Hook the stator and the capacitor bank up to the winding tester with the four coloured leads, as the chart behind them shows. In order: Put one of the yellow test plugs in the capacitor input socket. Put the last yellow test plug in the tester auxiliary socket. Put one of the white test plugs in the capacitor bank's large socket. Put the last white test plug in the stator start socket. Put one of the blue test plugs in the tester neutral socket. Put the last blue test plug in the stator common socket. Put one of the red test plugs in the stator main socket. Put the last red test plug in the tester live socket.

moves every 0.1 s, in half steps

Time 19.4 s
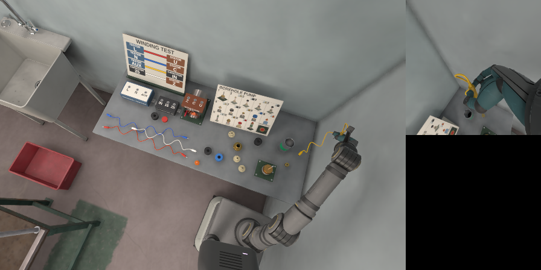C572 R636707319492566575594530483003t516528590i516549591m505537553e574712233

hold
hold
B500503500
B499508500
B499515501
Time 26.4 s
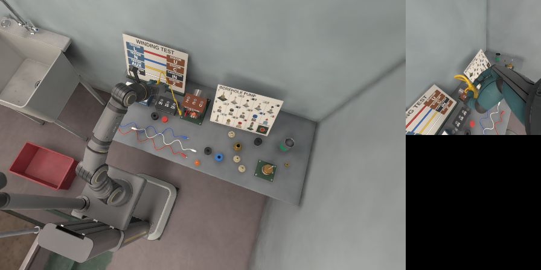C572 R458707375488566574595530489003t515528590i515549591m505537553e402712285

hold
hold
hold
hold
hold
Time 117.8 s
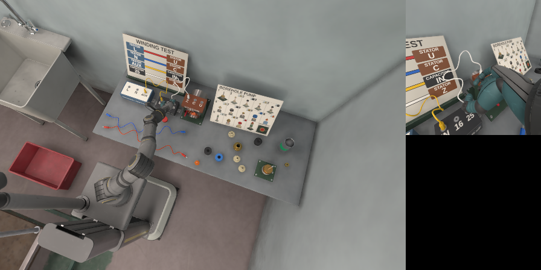C572 R451804402482564574595493529015t514520590i514558591m505537562e440735293

R357510493487468493500
R357514491487468493500
R358518489489468494500
R358524487489466494500
R361530483489466496500e479498526
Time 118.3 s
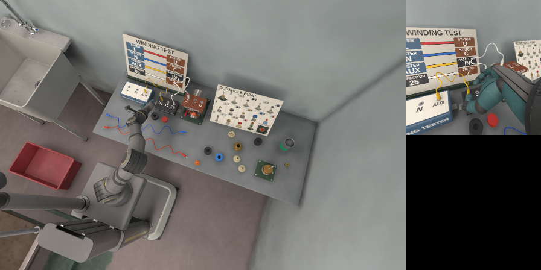C572 R421808400470571563586492550015t514520590i514558591m505537562e434731296

R361534479489466496500e482502529
R364538478489468496500e481508535
R364540476489468496500e480510541
R364542476487468495500e477516546
R366544476488466498500
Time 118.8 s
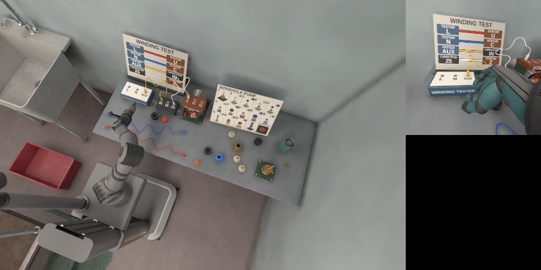C572 R392816395459577549572494569015t514520590i514558591m505537562e430732304

R366548478488466498500
R367554481488466498500
R370560485491468496500
R381572491490472498500
R396584498492478498500e465574575
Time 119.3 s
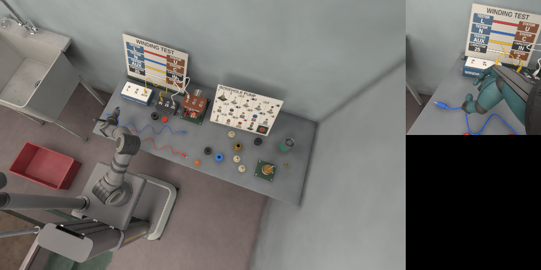C572 R365829392452581533554499584015t514520590i514558591m505537562e424739317

R424590506494486499500e471584568
R449590513498492500500
R469578514
R481560513
R492536509
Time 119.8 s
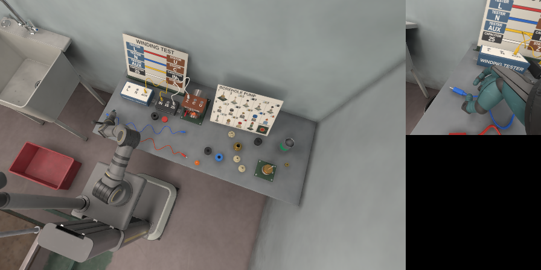C572 R355845394450582529550500587015t514520590i514558591m505537562e419755328

R497516504500500500500
hold
R500500500
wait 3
R494508509
R484518517500502500500
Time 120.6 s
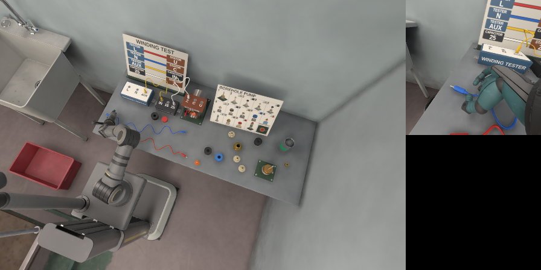C572 R355847394450582529550500587015t514520590i514558591m505537562e418757330

R474530528
R470536529
R477538522500502500500
R485532513
R495520505
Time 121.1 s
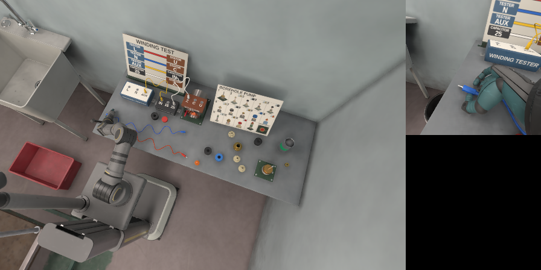C572 R350854399451582529551500586015t514520590i514558591m505537562e412764333

hold
Rm500500501
Rt500503500i500497500
Rt500505500i500495500
hold
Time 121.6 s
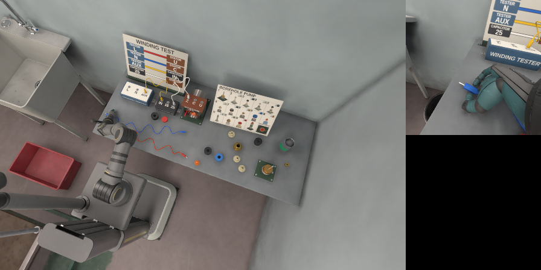C572 R349855400451582529551500586011t515522590i514556591m505537562e411765334

R500502500i501495500
Rt500502500i501495500
Rt500502500i501495500
Rt500502500i500495500
Ri500495500
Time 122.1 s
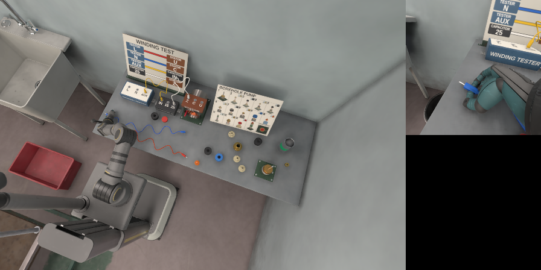C572 R349855400451582529551500586004t515526590i515549592m505537562e411765334

Rt500501499i500498498
Rt500506497i501494496m500500498
Rt501511495i502491494m500500497
Rt501511495i502491495
Rt501510496m500500497
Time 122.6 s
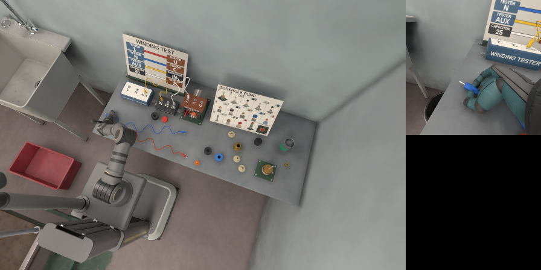C572 R349855400451582529551500586002t515527589i516547591m505537560e411765334

Rt500508497i501493497
Rm500500497
Rt500504499i500495499
Rt500506498i500494497m500500497
Rt501507497i501493496
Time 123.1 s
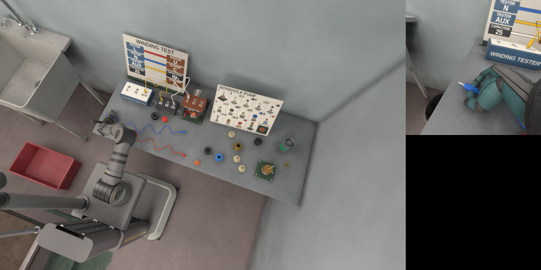C572 R349855400451582529551500586002t515527590i516547592m505537556e411765334

Rt501509496i502492495m500500498
R502490500t501511495i502490494m500501498
R502474500t501509496i501491495
R503454505503498496500t501505498i499495497e505470493
R508438512507492487500t501504499i499495498
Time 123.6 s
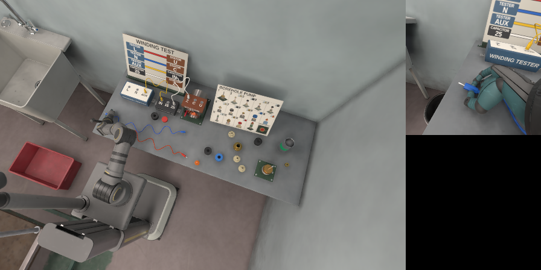C572 R349852400451582529551499586002t515527590i516547591m505538553e412763333

R512434523511486476500
R517440530512480468500
R518448534513478462500
R519450536516478460500
R519450538516478458500
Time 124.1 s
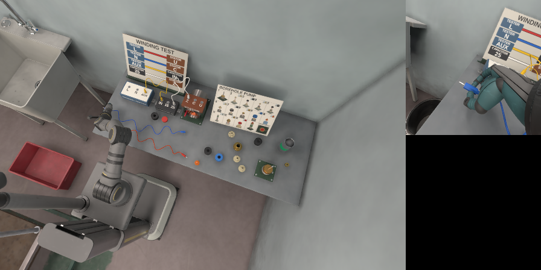C572 R353841406466589531538482591003t515527590i515547592m505538553e408753331

R519450538516478458500
R519450538514480458500
R521450539514482458500
R521450539515482456500
R523450539513482456500
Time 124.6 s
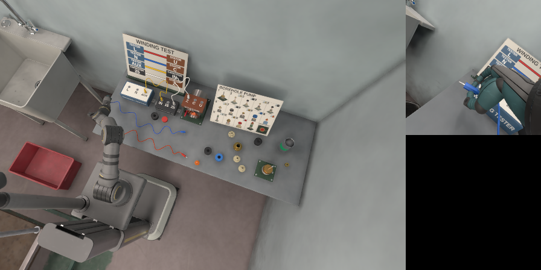C572 R357831414489592537516464592003t515527590i515547592m505538553e402746329

R523450539511484455500e477480492
R525450539511486455500
R530454536509486453500
R536458533507486452500
R543466529505488452500
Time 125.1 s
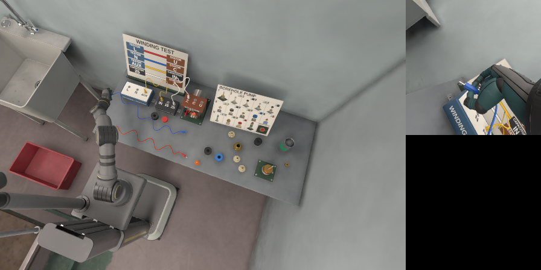C572 R364821422514589544492457590003t515527590i515547592m505538553e398742328

R550472526503490452500
R556474525501492451500
R559476524499494451500
R561476522497494451500
R561476522497494451500
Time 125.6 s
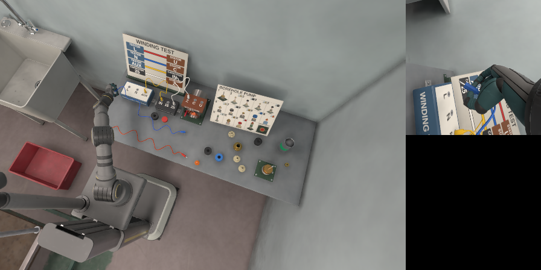C572 R375816427541579546472463589003t515527590i515547592m505538553e394740327

R561478524497494453500
R562484528495494452500
R561492534493494452500
R560500540493494452500
R559506544493494452500
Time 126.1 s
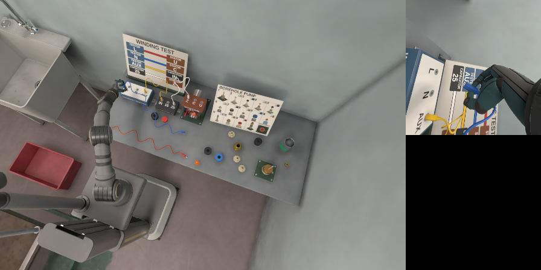C572 R389812433564562545458479588003t515527590i515547592m505538553e392742328

R558512548491494451500t501506497e495550526
R551526542492494458500t501507497i501493497
R539548532494496468500t501505498i501495498
R525564519498496481500t500507498i501494497
R513566509500498490500t500505498i501495497
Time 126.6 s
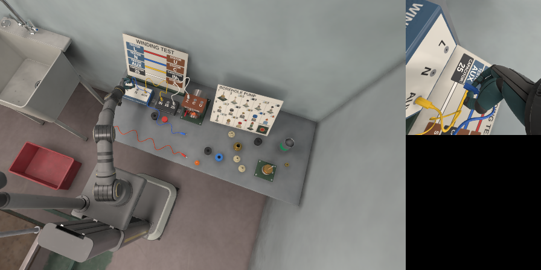C572 R398819441577545545451496587003t515527590i515547592m505538553e391753333

R506550503
R502528500
R502510500500500500500
hold
hold
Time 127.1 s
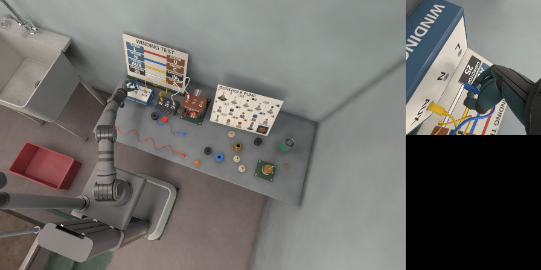C572 R399825442578544545451497587003t515527590i515547592m505538553e390758335

hold
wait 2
R502506498501498496500
R502514498503498493500
R502526498504496489500
R502532500507496487500
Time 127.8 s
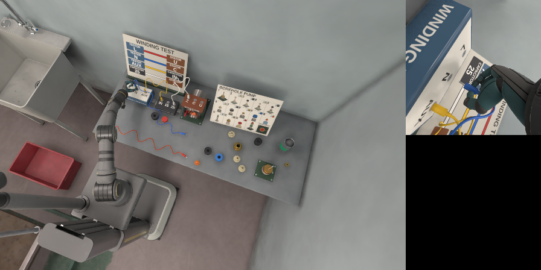C572 R399828442579540547450498586003t515527590i515547592m505538553e390760335

R502532500504498489500
R502526500504498491500
R502520498
R502516498
hold
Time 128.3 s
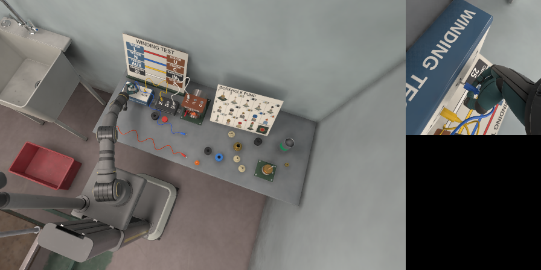C572 R399833442580535549449499586003t515527590i515547592m505538553e389766336

R502504500
hold
hold
hold
R502508498t501507497
R502514498i501494497
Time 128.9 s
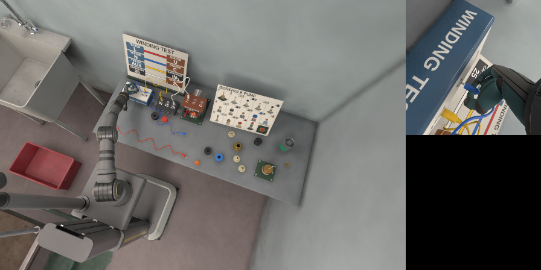C572 R399833442580535549448499586003t514527590i515547592m505538553e389766336

R503522496t502508497i502493496
R503524496t502509496i502491495
R503526496t502511495i502490494
R503528496t502512495i501488493
R503522496t503513494i502487492
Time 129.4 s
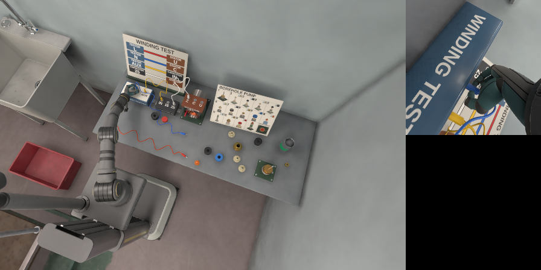C572 R400836442580534549449498586002t513528589i516547591m505538553e388769337

Rt504514493i503486491
hold
Rt503514493
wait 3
R500504500
R500494502
R500492502
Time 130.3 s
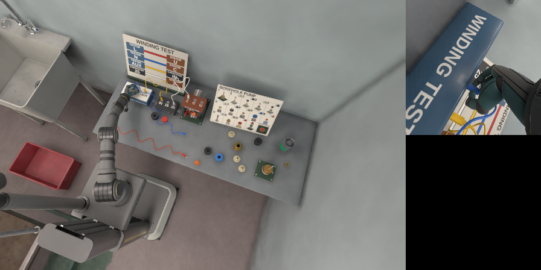C572 R400836442580535549449498586001t513529589i516547591m505538553e388769337

R500492502500500500500
hold
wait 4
R500496500t501507497i501493496
R500498500t500500499i500499500
Rt500499500i500501500
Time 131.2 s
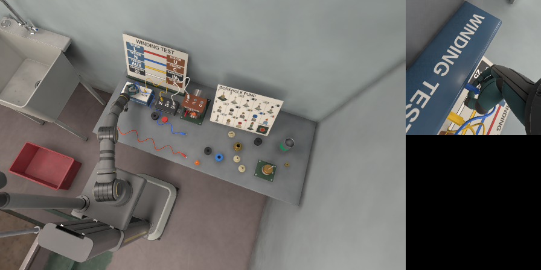C572 R400836442580535549449498586003t514527589i515548592m505538553e388768337

R500498500t500499500i500502500
R491496494t500498500
R480492488t500497500i500502499
R466488477t499493500i499509500m500499503
R457484471t500493500m500500505
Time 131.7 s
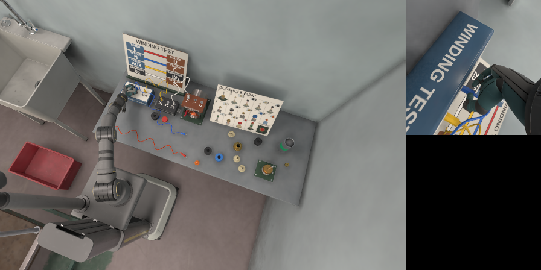C572 R396835440580535549449498586012t514521590i515554591m505537554e387766336

R459484472t500497500m500500505
R464486477t500501501m500500505
R479492484t500502501m500499504
Rm500499504
hold
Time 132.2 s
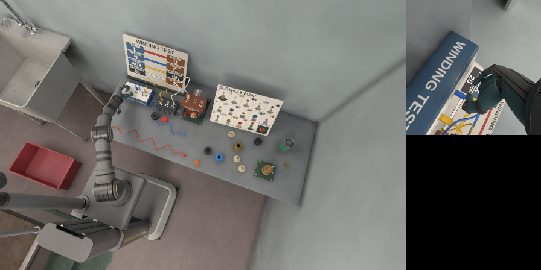C572 R390833436580535549449498586014t514521591i514558592m505536562e384762335

hold
hold
R500482498500502502500
R503464493501506506500
R521440477502512513500
R546426460501518516500e533416476
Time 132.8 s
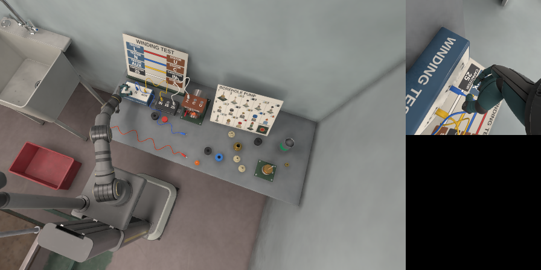C572 R391827434580538546452496588014t514521591i514558592m505536562e385758334

R580428446499524518500
R604440436496526520500
R617456431496528520500
R622466426496530520500
R623472424497530518500
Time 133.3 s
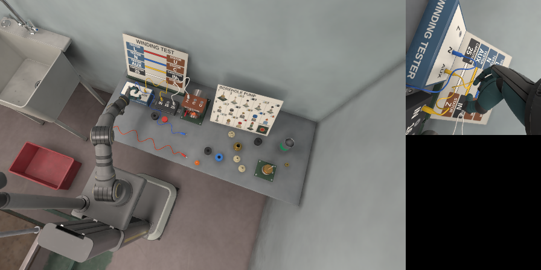C572 R412816420581550530470492595014t514521591i514558592m505536562e394740327

R621476421497530518500
R621482419497528518500
R620488415497530518500
R619500413497530518500e542464459
R615508412496530520500
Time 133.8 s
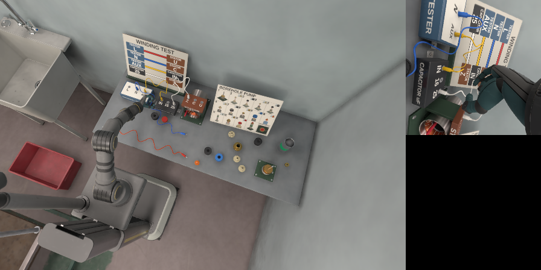C572 R436814403579560512491491599014t514521591i514558592m505536562e402729318

R613518412496530520500
R611522409494530519500
R610526407495530517500
R608528407495530517500
R604532406495530517500
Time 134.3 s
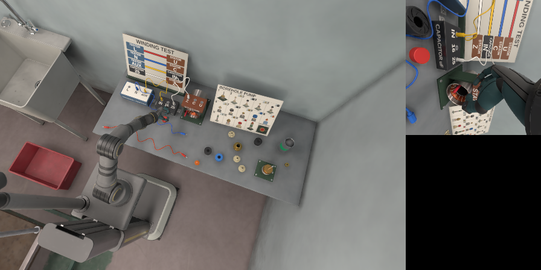C572 R458819383571570495513495599014t514521591i514558592m505536562e410726311

R601540407495530517500
R590560413495528515500
R575578427495524513500e553532508
R550590451496516509500
R528590473
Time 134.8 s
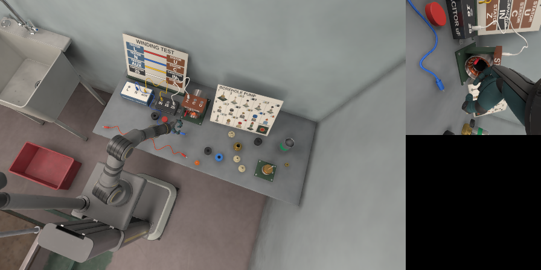C572 R474834367561577481530500595014t514521591i514558592m505536562e419729311

R510580490500504502500
R502564498
R500540500
hold
hold
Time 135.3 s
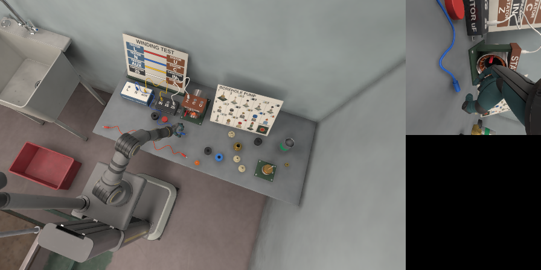C572 R474844366561577480531500595014t514521591i514558592m505536562e424737315

hold
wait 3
R502514500500496500500
R502528502500494500500
R502544502500490500500
R501548504500490500500
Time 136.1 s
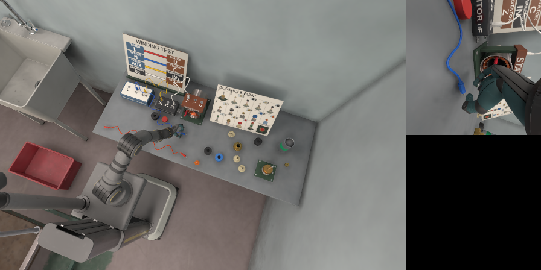C572 R475849367562577482527500596014t514521591i514558592m505536562e426740316

R501546504500492500500
R502536502
R502522500
hold
hold
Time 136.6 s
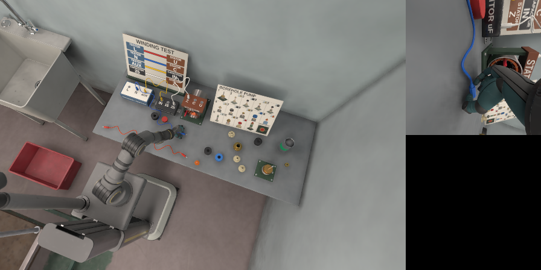C572 R475854367562577484525500597014t514521591i514558591m505536562e428745318

Rt501502500i500497500
Rt501504500i500495500
hold
Rt501504500i501495500
Ri501495500
Ri501495500
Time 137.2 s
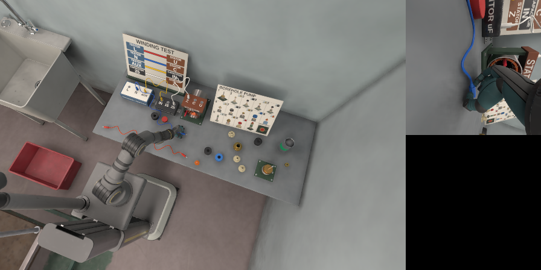C572 R475854367562577484525500597006t514525590i515552591m505536562e428745318

Rt500502500i500495500
Rt500503500i500495500
Rt500499500i500499500
Rt501503498i501496498m500500499
Rt502508496i502492495m500500497
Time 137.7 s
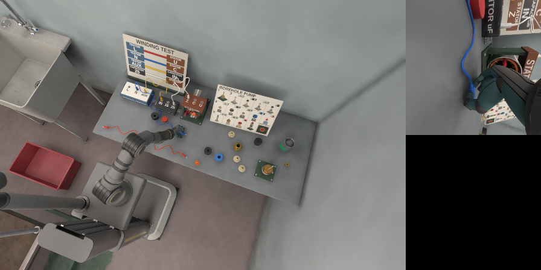C572 R475854367562577484525500597004t514526590i515549592m505536562e428745318

Rt501511494i502489493
Rt501510495i502490494m500500497
R498502500t501512495i501489494m500500497
hold
Rm500500497
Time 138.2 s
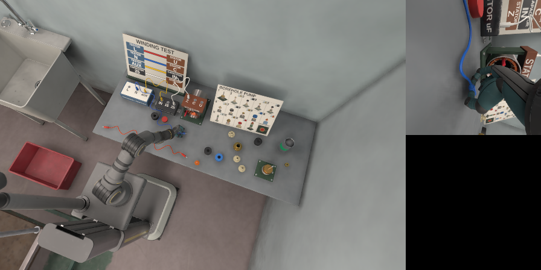C572 R475854367563576484525499597001t513528589i521547590m505536558e428745318

Ri497490495
hold
Rt505511495m500500498
hold
hold
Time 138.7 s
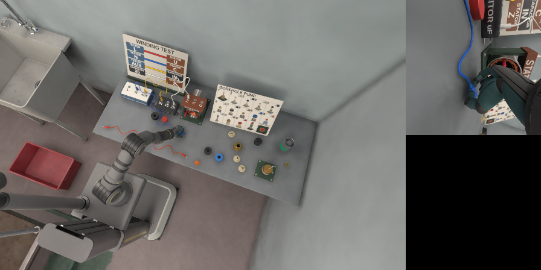C572 R474854367562577484525500597001t514528590i517548591m505537554e428745318

Rt503511495m500501499
R502500498
R502486498
R502466498500500502500
R500438498505504507500t502509496i501491495m500500499e492450468
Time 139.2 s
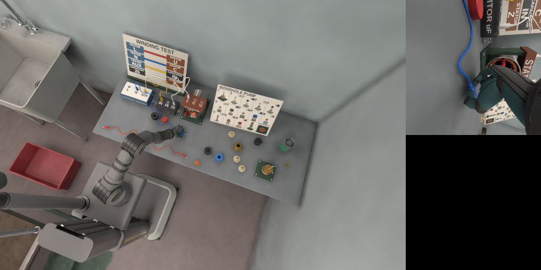C572 R475853367562577484525500597002t515528590i517548592m505537553e428744318

R499418496511510514500t502505498i500494497
R496408491518516522500t502504498i499495497
R496406489523520529500
R494408489525520531500t501505498
R494410487526522534500t500506498
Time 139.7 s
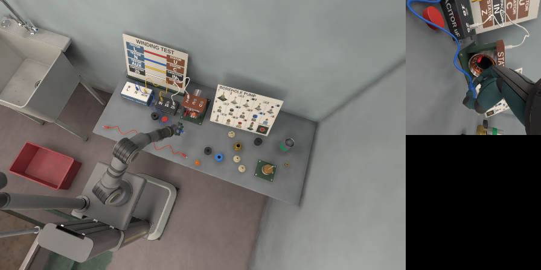C572 R473835366548587489535493593003t516527590i515548591m505537553e424730307

R494410489526522534500t500505498i501496498
R496410487526522534500
R496412491526522534500
R499414494526522534500
R502420500526522534500
